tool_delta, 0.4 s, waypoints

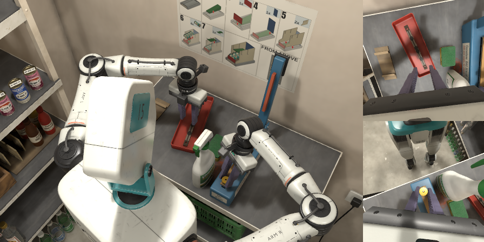R 107 1148 623, -23 97 -12, -46 0 89, 27. L -15 1123 868, 0 100 0, 83 0 -55, 40. Camera 1253, -3 79 61, 100 4 0

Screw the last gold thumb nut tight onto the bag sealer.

R500501500496499511489 L500500500
